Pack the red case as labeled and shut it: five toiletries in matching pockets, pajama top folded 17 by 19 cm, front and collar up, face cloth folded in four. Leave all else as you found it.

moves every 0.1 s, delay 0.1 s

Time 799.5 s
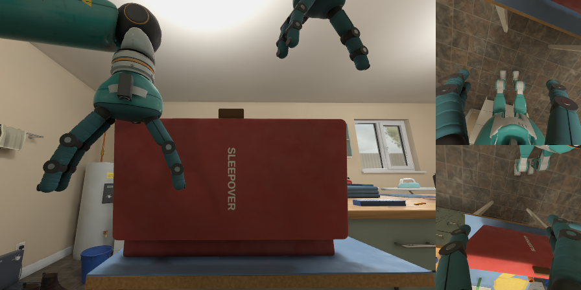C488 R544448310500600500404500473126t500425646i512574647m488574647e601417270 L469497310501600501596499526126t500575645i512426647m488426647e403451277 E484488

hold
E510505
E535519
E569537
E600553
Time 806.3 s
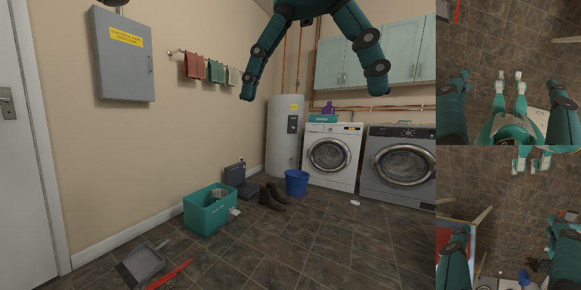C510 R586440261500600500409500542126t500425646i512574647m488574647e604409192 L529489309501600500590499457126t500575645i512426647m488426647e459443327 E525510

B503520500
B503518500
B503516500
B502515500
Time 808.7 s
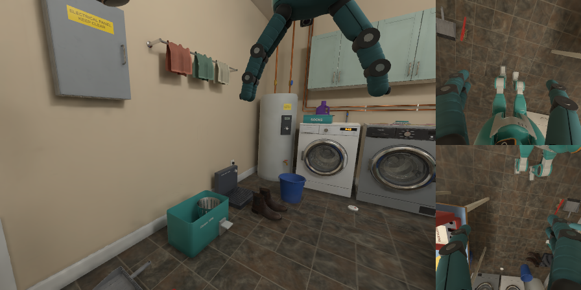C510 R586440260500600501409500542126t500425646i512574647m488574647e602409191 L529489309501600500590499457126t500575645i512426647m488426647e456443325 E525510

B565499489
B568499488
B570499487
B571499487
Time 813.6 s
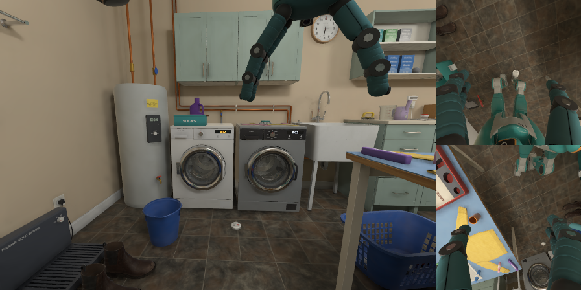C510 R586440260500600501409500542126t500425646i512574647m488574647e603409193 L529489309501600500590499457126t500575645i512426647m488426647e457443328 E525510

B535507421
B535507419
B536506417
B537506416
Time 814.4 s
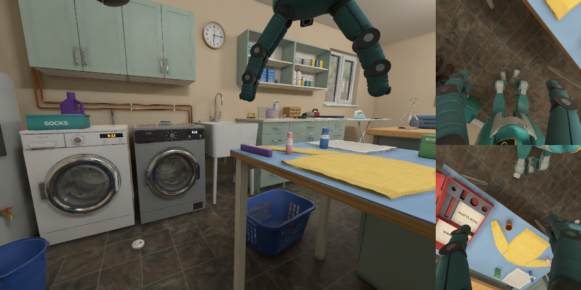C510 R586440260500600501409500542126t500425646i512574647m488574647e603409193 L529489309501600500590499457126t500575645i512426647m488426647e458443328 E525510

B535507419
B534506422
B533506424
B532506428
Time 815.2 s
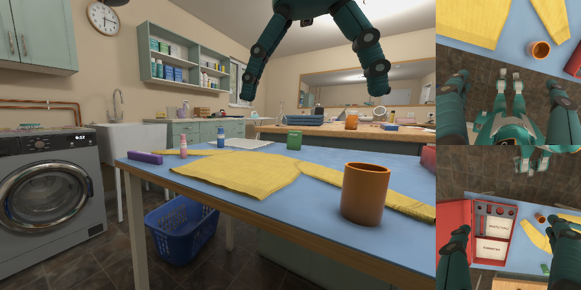C510 R586440261500600501409500542126t500425646i512574647m488574647e603409193 L529489309501600500590499457126t500575645i512426647m488426647e457443328 E525510

B521504451
B519504457
B516504463
B513504469
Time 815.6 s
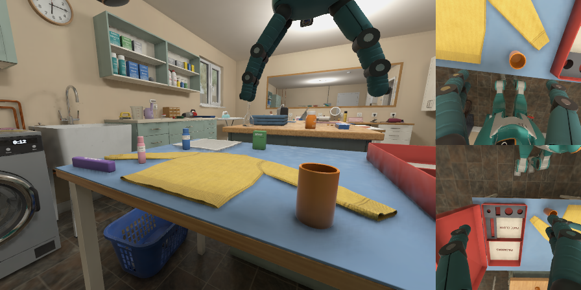C510 R586440261500600501409500542126t500425646i512574647m488574647e603409194 L529489309501600500590499457126t500575645i512426647m488426647e455443326 E525510

B510503476
B508502482
B505501489
hold
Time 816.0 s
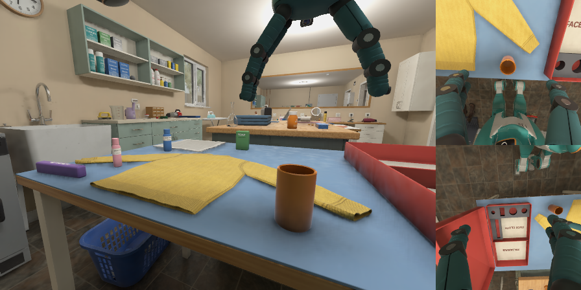C510 R586440261500600500409500542126t500425646i512574647m488574647e603409193 L529489309501600500590499457126t500575645i512426647m488426647e457443328 E525510

hold
hold
E492503
E469512
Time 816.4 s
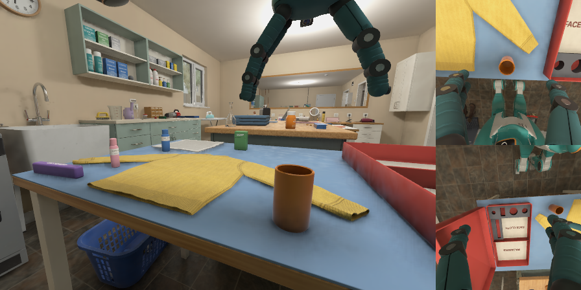C510 R585440261500600501409500541126t500425646i512574647m488574647e603409194 L529489309501600500591499458126t500575645i512426647m488426647e457443328 E525510

E436524
E405536
E386543
E386543
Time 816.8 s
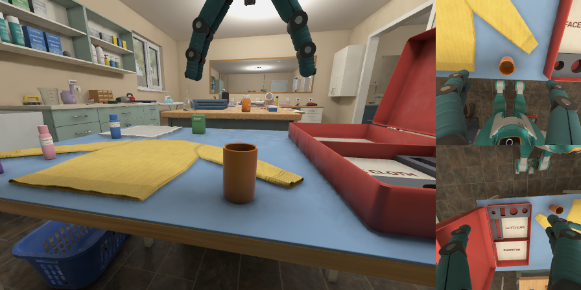C517 R570437287500600500400500509126t500425646i512574647m488574647e609406230 L500486314501600500600499491126t500575645i512426647m488426647e426440307 E505517

E403536
E436524
hold
hold
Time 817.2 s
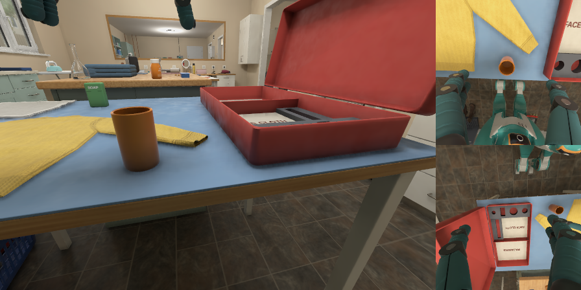C524 R546434307500600500403500475126t500425646i512574647m488574647e602404266 L471483309501600500597499524126t500575645i512426647m488426647e404437278 E486525

hold
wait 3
E501500
E513498
E539495
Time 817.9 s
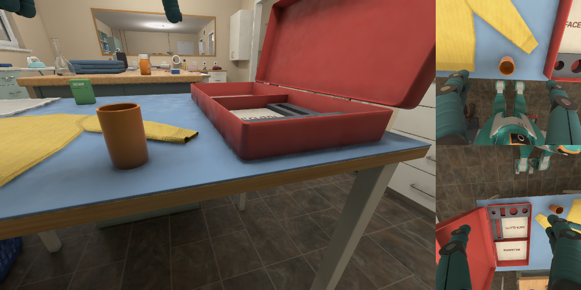C525 R545434308500600500403500474126t500425646i512574647m488574647e601403268 L470483309501600501597499525126t500575645i512426647m488426647e403437277 E485525

E572490
E604486
E626483
E634483
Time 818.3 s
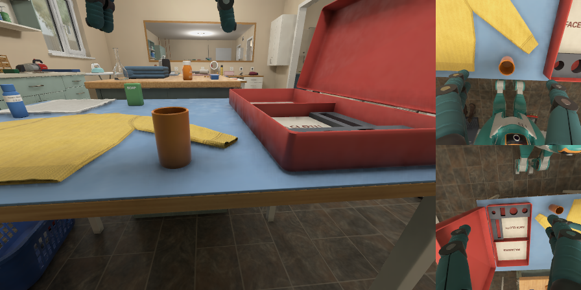C522 R568435290500600500400500505126t500425646i512574647m488574647e609404234 L497484314501600500600499494126t500575645i512426647m488426647e423438305 E503523

E626484
E604487
E570491
hold
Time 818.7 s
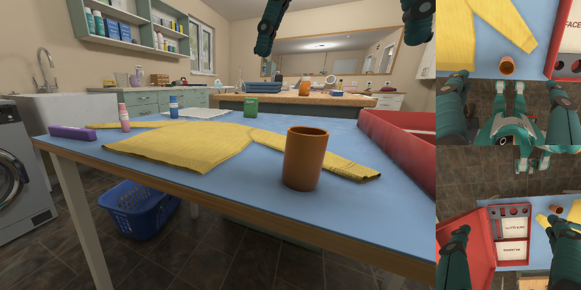C519 R589436252500600500414500551126t500425646i512574647m488574647e599406184 L537485306501600500586499449126t500575645i512426647m488426647e467439332 E531519

hold
hold
hold
hold
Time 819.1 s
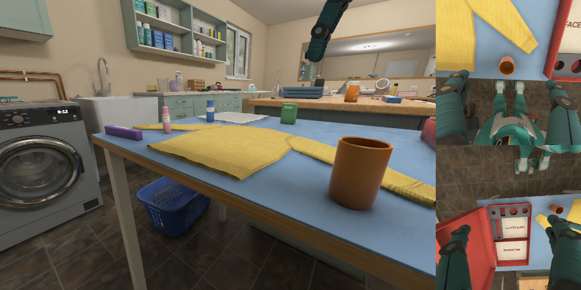C518 R591436241500600500421500561126t500425646i512574647m488574647e593406171 L547486301501600500578499438126t500575645i512426647m488426647e481440335 E538518

hold
Lt500499500i500501500m500501500
L500501500t500491500i500509500m500509500
L500503500t500488500i500512500m500512500
L499507500t500489500i500511500m500511500
L499510499t500491500i500511500m500511500
L499513499t500493500i500511500m500511500
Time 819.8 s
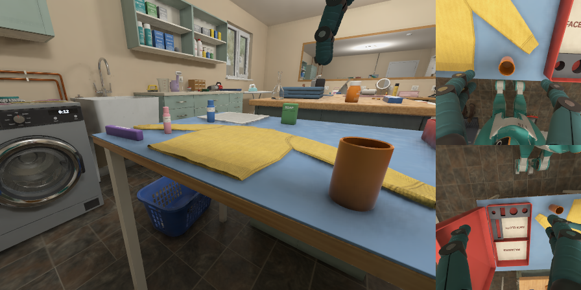C518 R591436241500600500421500561126t500425646i512574647m488574647e593406171 L547488301501600500578499438108t500563646i512438647m488438647e481441336 E538518

L499515499500499500500t500494500i500511500m500511500
L499516499t500494500i500509500m500509500
L499516499t500494500i500504500m500504500
L499516499t500493500i500503500m500503500
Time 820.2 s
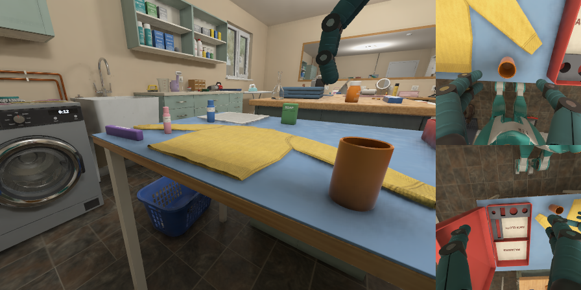C518 R591436241500600500421500561126t500425646i512574647m488574647e593406171 L546494300501600500579499439088t500556646i512450647m488450647e481444337 E538518

L498517499t500498500i500505500m500505500
L498517499500499501500t500501500i500501500m500501500
L499516499t500499500
L500514499t500489500i500507500m500507500
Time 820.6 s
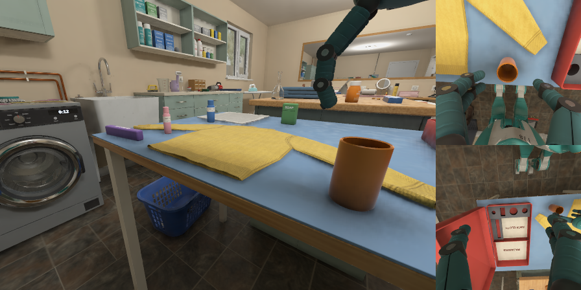C518 R591436241500600500421500561126t500425646i512574647m488574647e593406171 L546501300500600500579500439082t500552646i512453647m488453647e481447337 E538518

L499511499t500497500i500499500m500499500
L499507500t500494500i500504500m500504500
L500504500t500503500i500496500m500496500
L500502500
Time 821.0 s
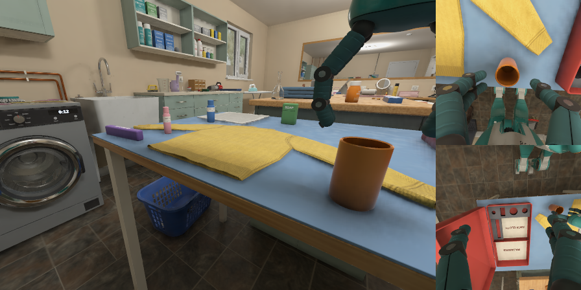C518 R591436241500600500421500561126t500425646i512574647m488574647e593406171 L545506300500600500580500439074t500546646i512455647m488455647e481450338 E538518

hold
Lt500502499
hold
Lt500496500i500503500m500503500
L500501500t500494500i500504500m500504500
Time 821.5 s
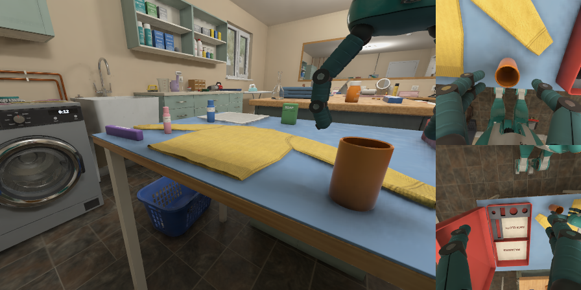C518 R591436241500600500421500561126t500425646i512574647m488574647e593406171 L545506300500600500580500439079t500549645i512452647m488452647e481450338 E538518

L500503500
L500506500i500504500m500504500
L500509500t500498500i500505500m500505500
L499512500t500497500i500503500m500503500
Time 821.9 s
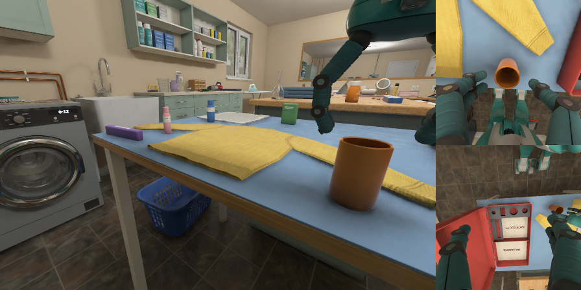C518 R591436241500600500421500561126t500425646i512574647m488574647e593406171 L545508300500600500580500439069t500543646i512457647m488457647e481451338 E538518

L499515499t500488499i500509499m500509499
L499516499t500497500i500503500m500503500
L500516499t500501500i500501500m500501500
L499513500i500497500m500497500e501504500
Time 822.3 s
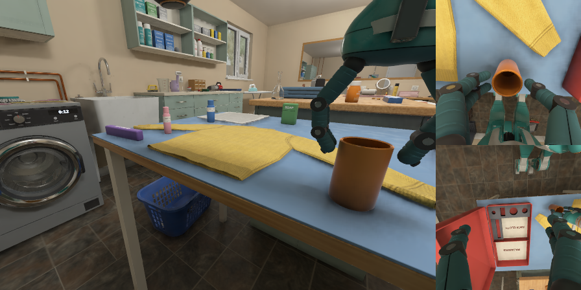C518 R591436241500600500421500561126t500425646i512574647m488574647e593406171 L545515299500600500580500439058t500538645i512462647m488462647e482455338 E538518

L499510500e500501500
L500506500
L500505500
hold
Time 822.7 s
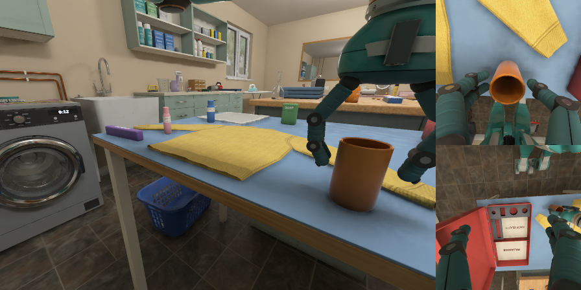C518 R591437241500600501421500561126t500425646i512574647m488574647e593406171 L545518299500600500580500439064t500541646i512460647m488460647e482456339 E538518

hold
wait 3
L501499500
hold
hold
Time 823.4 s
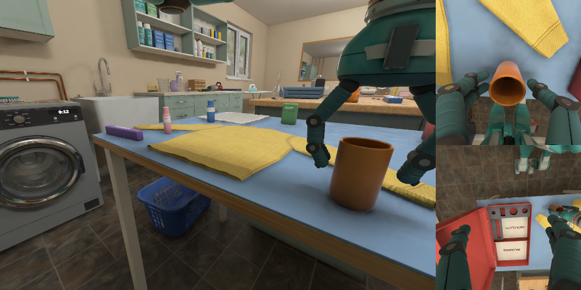C518 R591437241500600500421500561126t500425646i512574647m488574647e593406171 L545519300500600500580500440064t500541646i512460647m488460647e482456339 E538518

hold
Lt500495500i500505500m500505500
hold
Lt500495500i500505500m500505500
Lt500495500i500505500m500505500
Lt500495500i500505500m500505500
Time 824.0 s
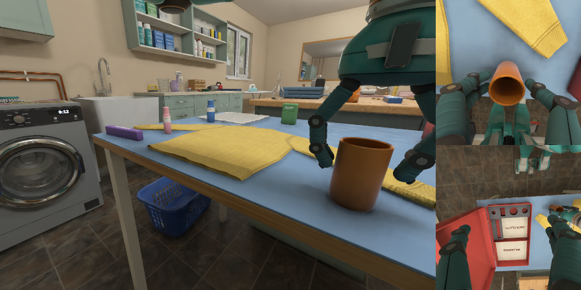C518 R591437241500600500421500561126t500425646i512574647m488574647e593406171 L545518299500600500580500439055t500536646i512464647m488464647e482456338 E538518

Lt500495500i500505500m500505500
Lt500495500i500505500m500505500
Lt500495500i500505500m500505500
Lt500499500i500501500m500505500
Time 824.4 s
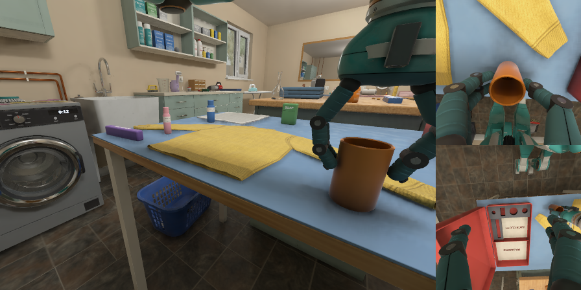C518 R591437241500600500421500561126t500425646i512574647m488574647e593406171 L545518299500600500580500439045t500531646i512469647m488470647e482456338 E538518

Lt500498500i500502500m500501500
Lt500494498i500504499m500503499
Lt500490497i500507498m500505498
Lm500506498
Lt500491498i500508499m500507499
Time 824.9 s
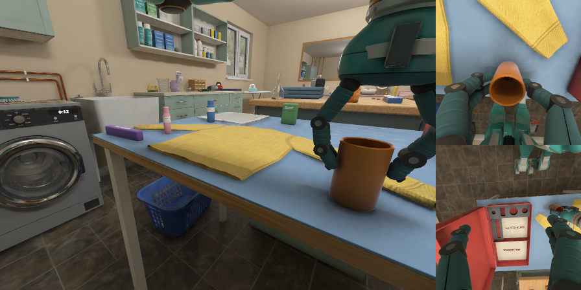C518 R591437241500600500421500561126t500425646i512574647m488574647e593406171 L545518300500600500580500439043t500530645i512470647m488470646e482456338 E538518

Li500508499m500507499
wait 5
R500501498500499500500 L500498500
R500501496500497500500 L500494500
R500502493500494500500 L500487500
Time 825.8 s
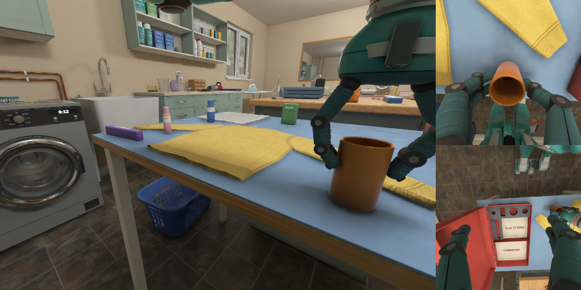C518 R591437240500600500420500560126t500425646i512574647m488574647e593407170 L545517299500600500580500439043t500530645i512470647m488471646e482455338 E538518

R499503489500491500500 L500482500
R499504485500488500500 L500476500
R499505482500486500500 L500471499
R499506480500485500500 L502470498
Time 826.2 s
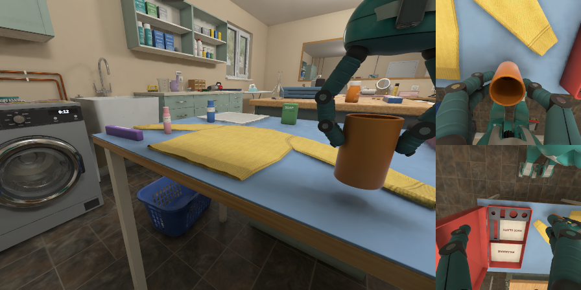C518 R591438235500600501412500548126t500425646i512574647m488574647e595409167 L545509299500600500580500439043t500530645i512470647m488471646e481452338 E538518

R499507480500485500500 L505473497
R499506480499485500500 L510480493
R498506481499485500500 L515487488
R498506481500484500500 L520494484
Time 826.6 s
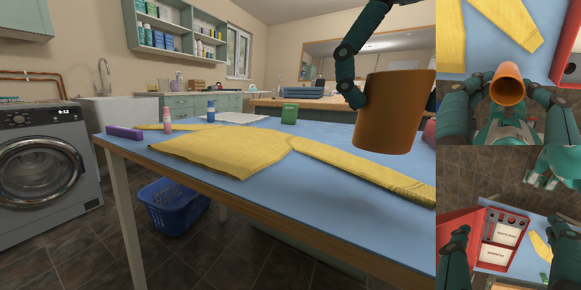C518 R590441225501600500403500524126t500425646i512574647m488574647e601418160 L549498296500600500580500439043t500530645i512470647m488471646e486446335 E538518

R499506480500484501500e507516487 L524498482
R500506480499485501500e500510484 L526500481
R499506480499485500500e496506482 L526500481500500499500
R498505480500485500500e493506480 L525499481
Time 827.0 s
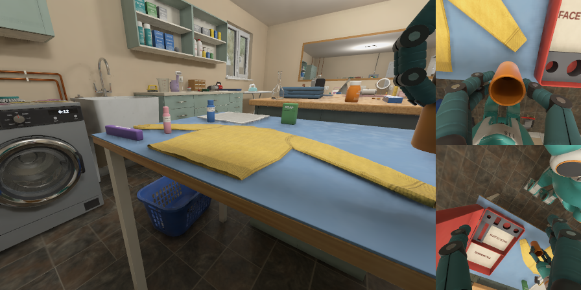C518 R590444216500600500400500501126t500425646i512574647m488574647e602423153 L560498288500600500580500439043t500530645i512470647m488471646e497445329 E538518

R498506481500485500500e491506479 L525500481
R499506480500485500500e489505479 L526501481
R499505480500485500500e488505479 L526500481
R499505481500485500500e488505480 L525500481
